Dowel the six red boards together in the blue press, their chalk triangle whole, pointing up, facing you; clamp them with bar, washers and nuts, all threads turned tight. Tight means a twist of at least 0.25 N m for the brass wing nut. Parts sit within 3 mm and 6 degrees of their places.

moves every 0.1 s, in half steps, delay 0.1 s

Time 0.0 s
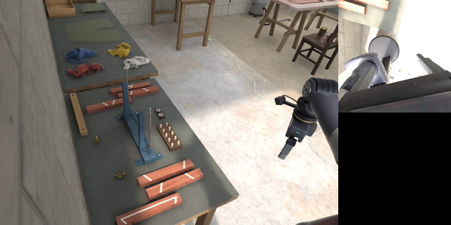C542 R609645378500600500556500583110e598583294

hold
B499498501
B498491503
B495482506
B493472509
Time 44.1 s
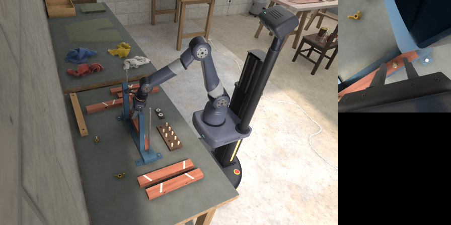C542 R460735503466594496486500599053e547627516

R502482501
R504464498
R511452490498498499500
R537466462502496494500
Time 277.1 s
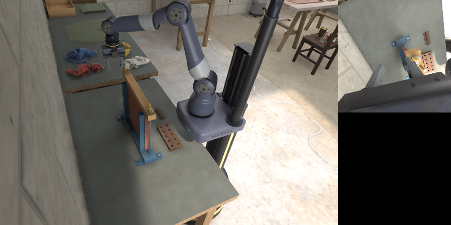C542 R439667524500600500591500541057e517579502

R567500501500464500500
R569500471501462498500
R547500442501462498500
R520500429500462500500
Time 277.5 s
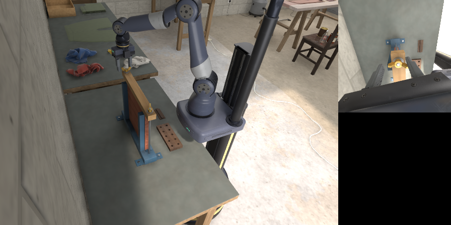C542 R451667519500600500576500565058e527575499

R485500435500464500500
R461498453498464499500
R449498486498464499500
R450500518500462500500
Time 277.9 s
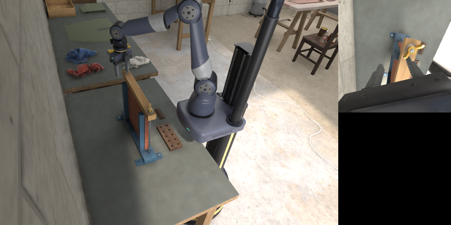C542 R445667510500600500556500583058e523576496

R473500545500462500500
R501500558500462500500
R537500553500464500500
R562500536502462501500
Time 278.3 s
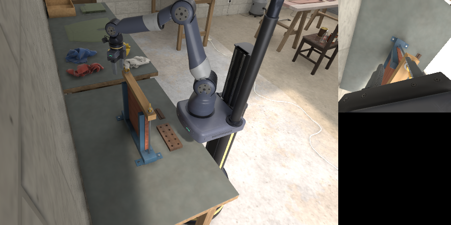C542 R445668519500600499530500595057e522577500

R574500503502462501500
R570500474500462500500
R547500450501462498500
R518500440501464498500
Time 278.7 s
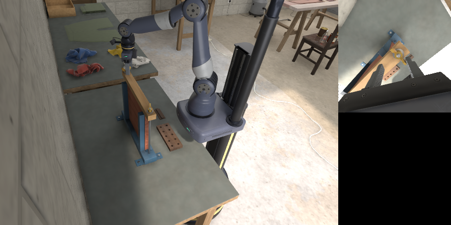C542 R458668516499600500501500600058e533573497

R486500445498464499500
R461500465498464499500
R449500498500462500500
R454500530500462500500
